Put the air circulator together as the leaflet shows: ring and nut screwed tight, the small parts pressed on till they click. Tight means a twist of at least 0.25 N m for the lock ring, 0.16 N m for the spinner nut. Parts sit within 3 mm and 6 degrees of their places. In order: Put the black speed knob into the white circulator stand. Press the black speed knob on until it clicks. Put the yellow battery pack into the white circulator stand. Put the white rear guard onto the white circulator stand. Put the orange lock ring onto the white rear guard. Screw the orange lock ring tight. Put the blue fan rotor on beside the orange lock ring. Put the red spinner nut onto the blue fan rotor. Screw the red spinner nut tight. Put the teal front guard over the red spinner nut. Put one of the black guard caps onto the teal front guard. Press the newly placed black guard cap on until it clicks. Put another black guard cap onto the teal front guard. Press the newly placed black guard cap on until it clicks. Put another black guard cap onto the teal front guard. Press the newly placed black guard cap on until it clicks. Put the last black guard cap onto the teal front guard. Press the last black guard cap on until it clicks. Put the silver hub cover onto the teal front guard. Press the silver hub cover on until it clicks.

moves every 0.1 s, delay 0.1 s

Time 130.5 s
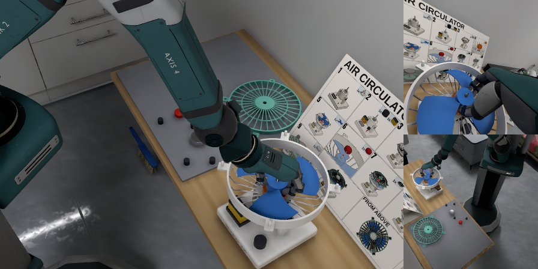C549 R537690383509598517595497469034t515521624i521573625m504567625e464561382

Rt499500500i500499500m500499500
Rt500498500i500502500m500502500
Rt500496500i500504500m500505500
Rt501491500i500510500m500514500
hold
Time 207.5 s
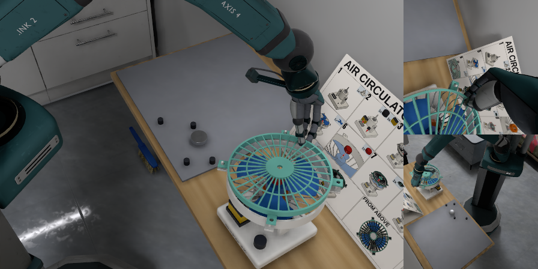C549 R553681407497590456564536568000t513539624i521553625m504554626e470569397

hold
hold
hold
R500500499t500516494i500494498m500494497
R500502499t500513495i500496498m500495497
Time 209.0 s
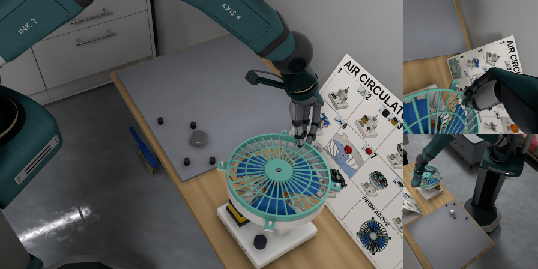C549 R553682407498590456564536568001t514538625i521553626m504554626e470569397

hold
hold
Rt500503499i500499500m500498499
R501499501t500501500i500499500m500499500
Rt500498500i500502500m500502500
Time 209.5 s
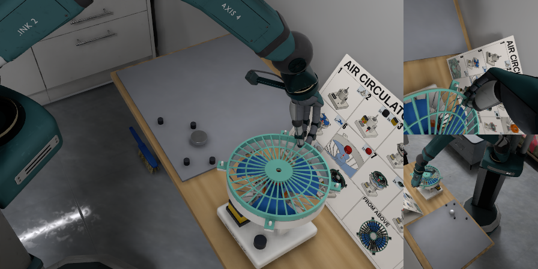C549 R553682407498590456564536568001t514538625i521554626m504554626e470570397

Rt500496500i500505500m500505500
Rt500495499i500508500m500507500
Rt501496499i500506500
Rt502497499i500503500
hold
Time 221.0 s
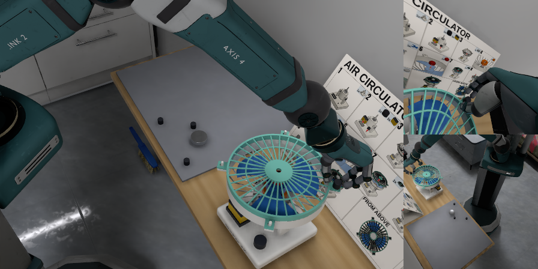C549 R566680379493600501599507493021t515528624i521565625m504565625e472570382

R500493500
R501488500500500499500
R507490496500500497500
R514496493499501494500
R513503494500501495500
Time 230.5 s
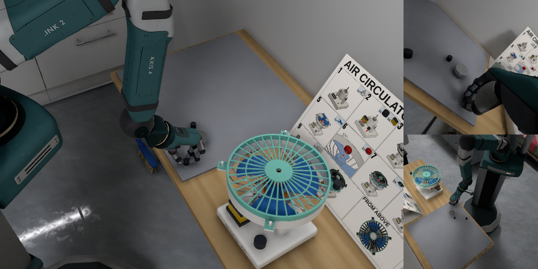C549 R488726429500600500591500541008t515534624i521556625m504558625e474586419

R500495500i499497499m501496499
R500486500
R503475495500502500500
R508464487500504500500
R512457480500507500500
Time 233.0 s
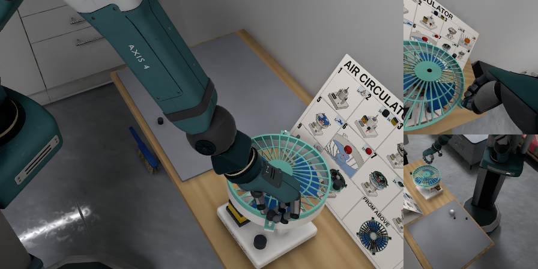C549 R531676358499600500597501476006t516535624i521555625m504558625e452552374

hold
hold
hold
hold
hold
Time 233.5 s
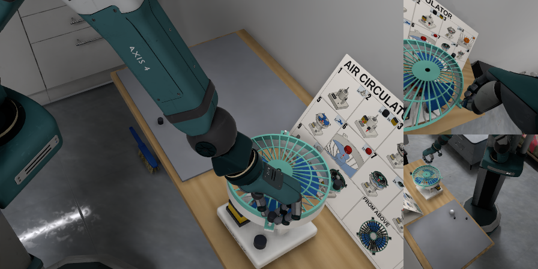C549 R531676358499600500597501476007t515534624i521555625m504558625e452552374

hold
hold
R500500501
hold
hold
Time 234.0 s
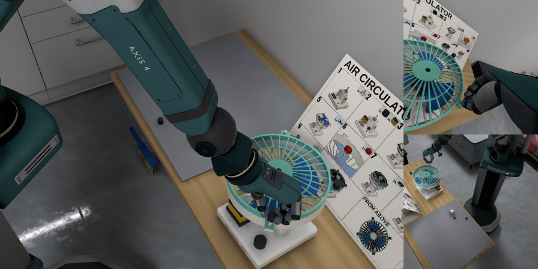C549 R531676358499600500597501476007t515534624i521555625m504558625e452552374

hold
R500505501500500499500
R499509501
R499510501
R500508500
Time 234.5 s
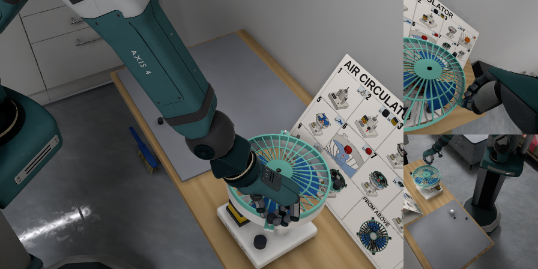C549 R531679358500600500597500476007t515534624i521555625m504558625e453553374

R500505500
Ri500499500
Rt500508498i500498500m500495498
Rt500509498
Rt500507498m500496499
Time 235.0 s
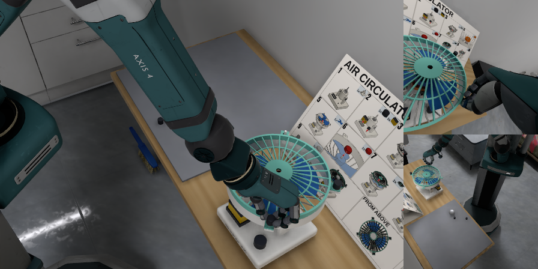C549 R531680358501600500597499476007t515534624i521555625m504558625e455554373

R499502501t500502499i500500499m500499499
R500501500t500498500i500501500m500501500
R500501500t500496500i500503500m500503500
Rt500495500i500506500m501505500
Rt500495500i500510501m501507500
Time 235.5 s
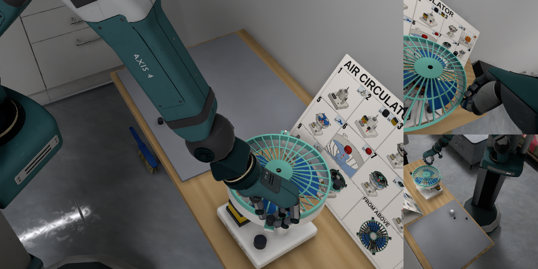C549 R531680358500600500597500476010t515532624i521555624m504559625e455554374

Rt500498500i500511501m500504500
Ri500510501
Ri500508501
hold
R500500500i500504501
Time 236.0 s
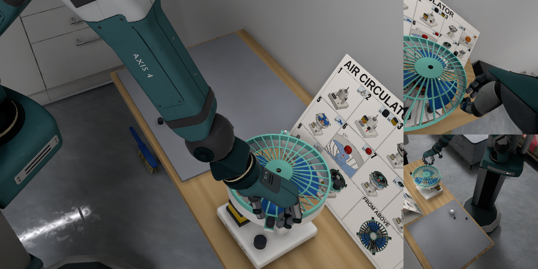C549 R531680358500600500597500476022t515529624i521567625m504565625e454554374

R500494500i500499501
R501488499i500496500
R507490494500501500500
R514496490
R512503492500501500500i500499500
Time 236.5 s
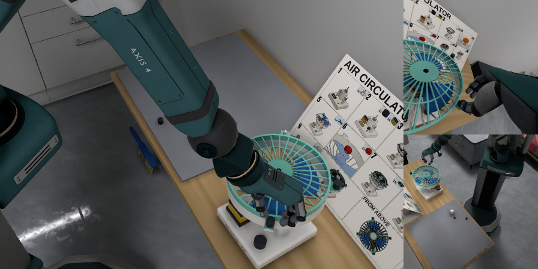C549 R532676357501600500597499475021t515529624i521566626m504565625e453553374

R506506496i500499500
R501504499
hold
hold
hold
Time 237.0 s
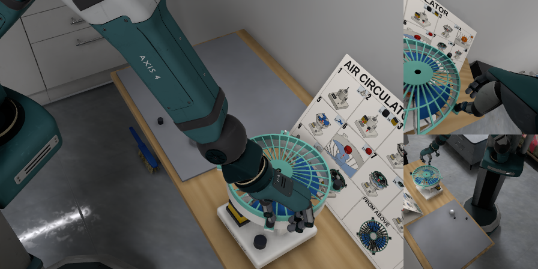C549 R535678355500600500597500474021t515529624i521565625m504565625e455555373

R500502500
R500505500
R500508500
R500508500
R501507500t500499501
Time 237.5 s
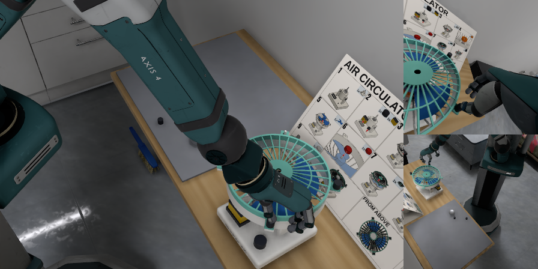C549 R535678355501600500597499474020t515529624i521565625m504565625e456555372

R501507499
R500507498t500499501
R498507499
hold
R499507501
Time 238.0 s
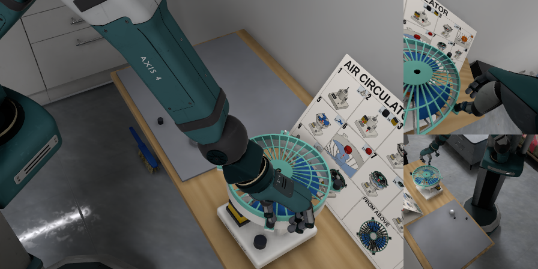C549 R535678355500600500597500474020t516529624i521565625m504565625e456555372

hold
hold
R500507499
Rt500498501
hold
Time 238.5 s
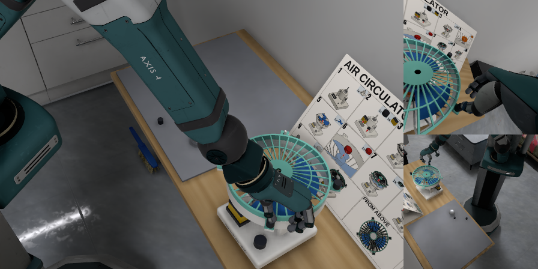C549 R535678355500600500597500474020t515529624i521565625m504565625e456555372

hold
R500497500t500494501i500503500m500504500
R498488503t500493500
R493484517500497499500t500495500i500503500
R485487533500494500500t500500499
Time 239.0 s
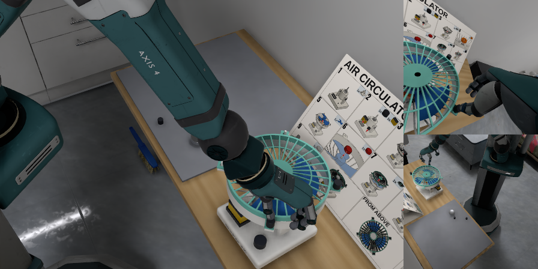C549 R535676356500600500597500474027t515525625i521567625m504567625e454553373

R481494543500491500500
R480499548500490500500
R479500550500490500500
R478500551500489500500
R478500552500489500500
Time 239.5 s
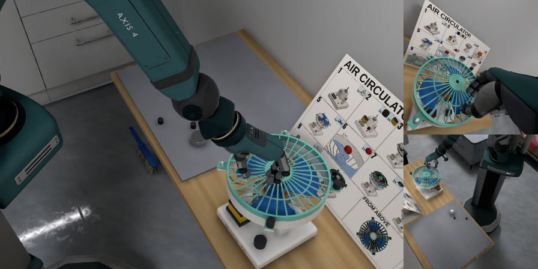C549 R524672379501600500600499491028t515525624i521568625m504569625e447547382

R479501552501488501500
R479503552501488501500
R480507552501488500500
R481515550501488500500
R481524547500488500500
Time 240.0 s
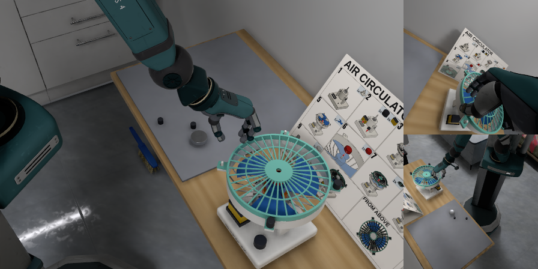C549 R513674405501600500599499513028t515525624i521568625m504569625e443545391

R482531544500489501500
R483534543501489501500
R483534542501489500500
R482535542501489500500
R482535541501489500500
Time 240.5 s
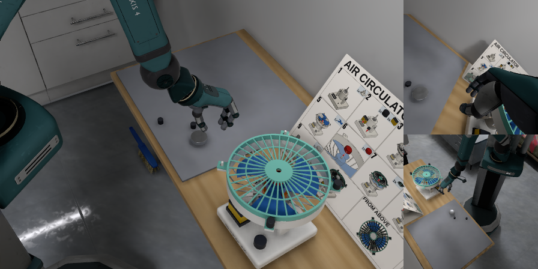C549 R504691427500600500594500534028t515525624i521568625m504569625e452553403

R483535541501489500500
R483534541501489500500
R482534541501489500500
R482534540501489500500
R484532538501490500500
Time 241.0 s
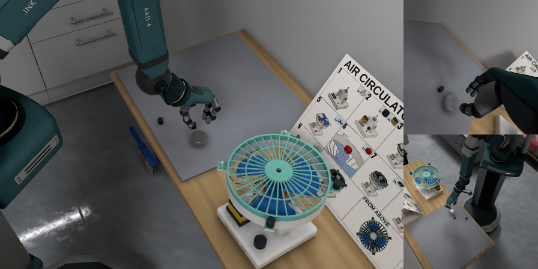C549 R497707445500600500587500550028t515525624i521568625m504569625e461568420

R487526530500492500500
R491518521501495500500
R494509511501498500500
hold
hold
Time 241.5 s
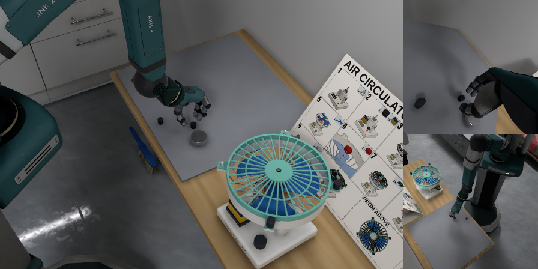C549 R491719458500600500580500560028t515525624i521568625m504569625e462579432

R500500501
hold
hold
hold
hold
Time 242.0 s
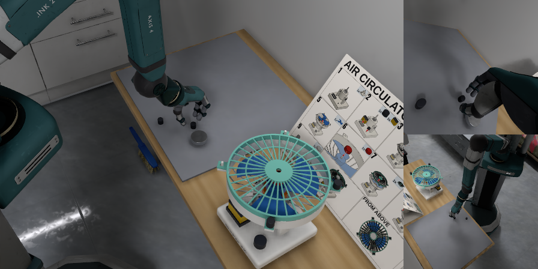C549 R491719459500600500580500560028t515525624i521568625m504569625e462579432

R503504504500499500500
R505508507499499500500
R504511506
R502512503
R501512501
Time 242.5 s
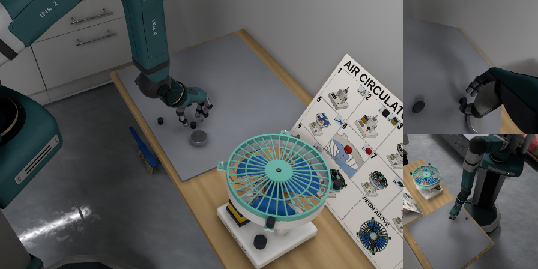C549 R492723461500600500579500561028t515525624i521568625m504569625e463582433

R500510500
R500506500
R499502500500500500500
hold
hold
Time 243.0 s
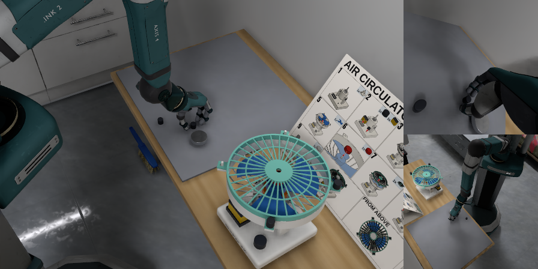C549 R492726461500600500579500561028t515525624i521568625m504569625e464586435

Rt500505500i500495500m500495500
hold
Ri500495500m500495500
Rt500504500i500494500m500495500
Rt500504500i500494500m500495500
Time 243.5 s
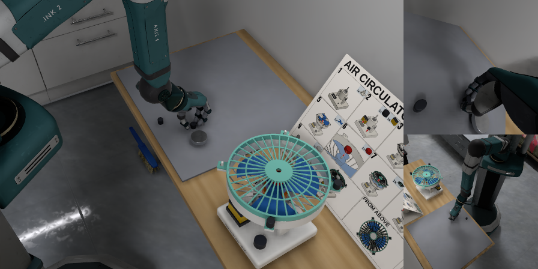C549 R492726461500600500579500561019t515529624i521564626m504564625e464586435

Ri500494500m500495500
Rt500504500i500494500m500494500
Rt500504500i500494500m500494500
Rt500501499i500498499m500499499
Rt500505498i500497498m500499498
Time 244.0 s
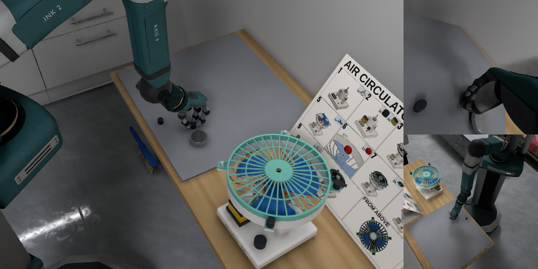C549 R492726461500600500579500561009t515533625i521556626m504557626e464586435

Rt501510497i500495497m500498498
hold
Rt500507498i499497499
R501498500
R501490500i499496499m501497499
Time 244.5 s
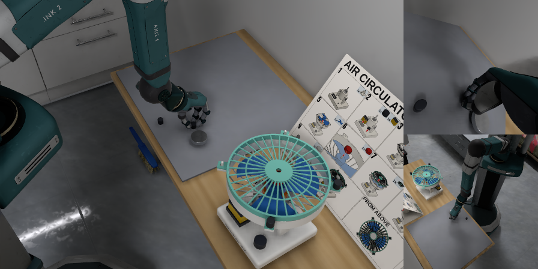C549 R492726461500600500579500561007t515534624i521555625m503558625e464586435

R502481498
R509472491500503500500
R519467483500506500500
R528466476500509500500
R533468471500510500500
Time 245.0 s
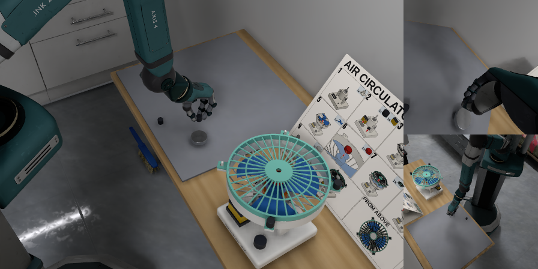C549 R498713456500600500583500556008t515534624i521555625m504558625e462576429

R534470469500510500500
R535470469500510500500t501508498i500495498
R535470469500510500500t501507498i500496498
R535470468499509500500
R535470468499509500500i500497499
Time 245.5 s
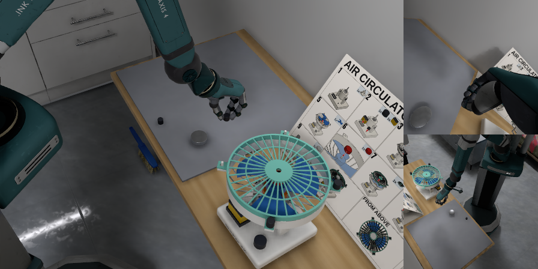C549 R516697441500600500592500540007t515534624i521555625m504558625e461564414

R535470468500509500500
R535470468500509500500
R535471468500508500500
R535471468500508499500
R533474469500507499500
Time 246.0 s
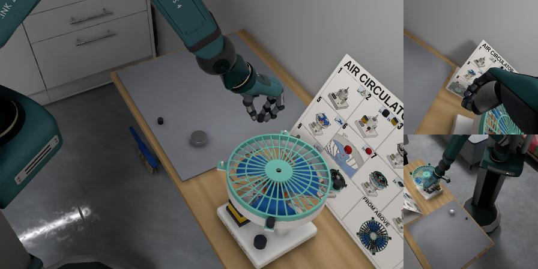C549 R534681424500600500597500525008t516534624i522556625m504558625e458557402

R527483474499505500500
R520494481499504500500
R511499489i499495498
hold
R500500498
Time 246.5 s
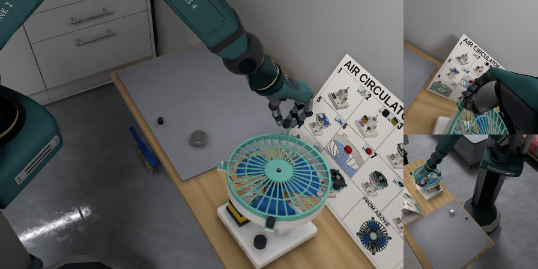C549 R545675415500600500599500517007t516534624i521555625m504558625e459557396

Ri500497499
hold
hold
hold
hold
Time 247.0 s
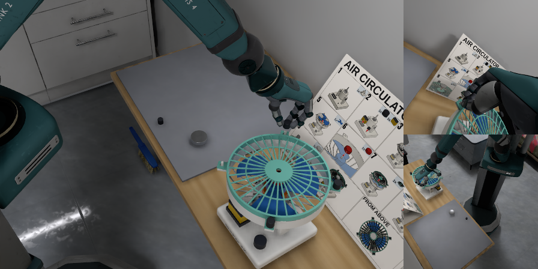C549 R545675414500600500599500517007t516534624i522555625m504558625e459557396

hold
R500504501
R499508501501501500500
R499509500
R500508500
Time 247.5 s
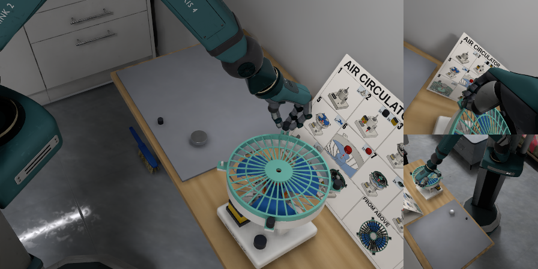C549 R544678415500600500599500516007t516534624i522555625m504558625e460558397

R500507500
R500506500
hold
hold
Ri499496499m500496498
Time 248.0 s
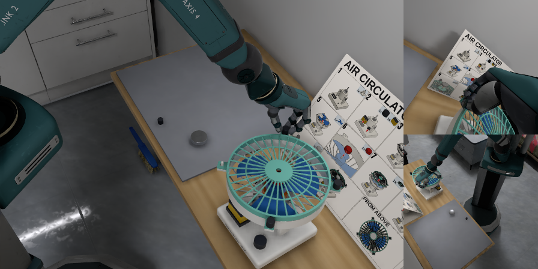C549 R545680414500600500599500516007t516534624i522555625m504558625e462560397

hold
Rt501505499i499497499m500497499
Rt500502500i500499500m500499500
Rt500499500i501501500m500501500
Rt500497500i501503500m500504500
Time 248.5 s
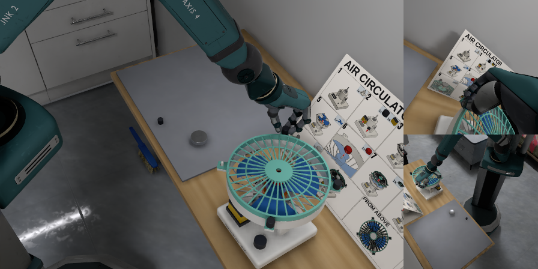C549 R544680414500600500599500516008t515533624i521556626m504558626e462560397

Rt500495500i500505500m500505500
Rt500494500i500509500m500507500
Rt500498500i499507500m500504500
hold
Rt500501500
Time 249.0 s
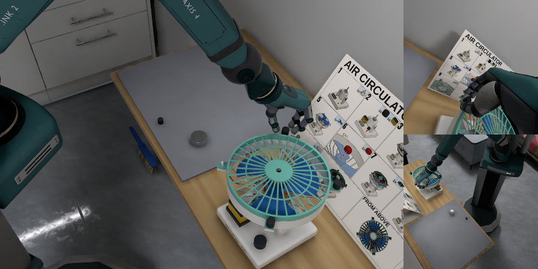C549 R544680415500600500599500516021t515528624i521564625m504565625e462560397

hold
hold
hold
hold
hold
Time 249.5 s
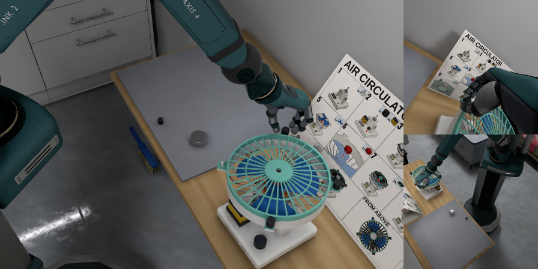C549 R544680415500600500599500516021t515529624i521565625m504565625e462560397

hold
hold
hold
R500494500
R501489500
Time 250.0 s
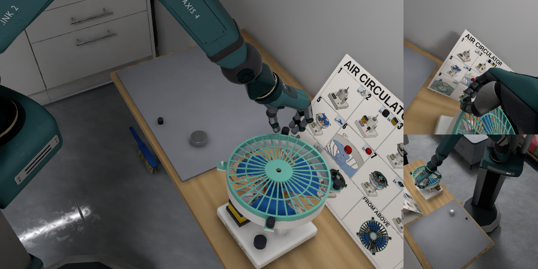C549 R544680415500600500599500516021t515529624i521565625m504565625e462560397

R509489499
R516493498500501500500
R514500498
R508505499
hold
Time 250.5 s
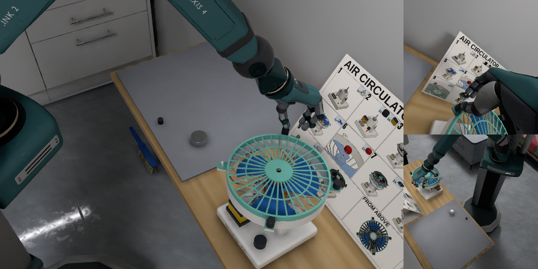C549 R550677414500600500599500515021t515529624i521565625m504565625e462560396

R500501500500500500500
hold
hold
hold
R500505500
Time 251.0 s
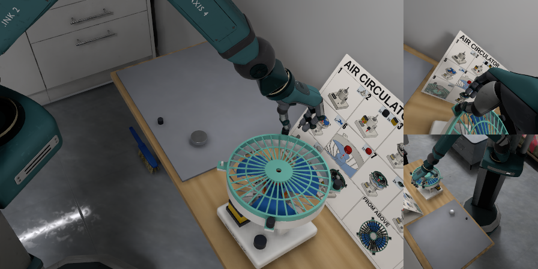C549 R550678414500600500599500515021t515529624i521565625m504565625e463560396

R500508500
R500508500
R501507501t499499501
R501507500
R501507498
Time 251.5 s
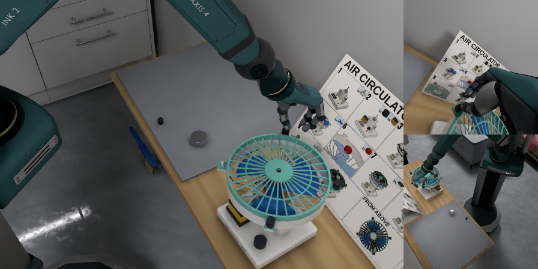C549 R550678414500600500599500515022t515528624i521565625m504565625e463561396

R499507498
R498508499t499501500
R498508500
hold
R500507500
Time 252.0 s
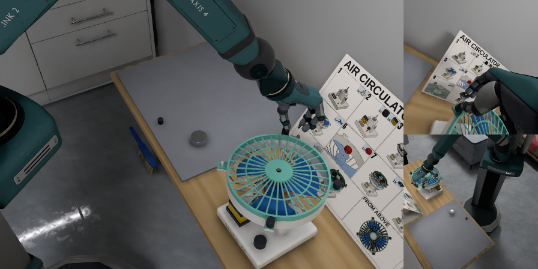C549 R550678414500600500599500515020t515530624i521565625m504565625e463561396

hold
hold
hold
R500497500t500495500i500503500m500503500
R497488502t500494500
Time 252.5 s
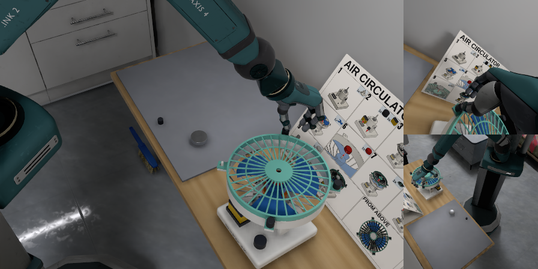C549 R550678414499600500599500515021t515530624i521565625m504565625e463561396

R484484510500497498500
R468489518500495498500t501499500
R459503524500494498500
R458516526501493498500
R459524525501493498500t500501500
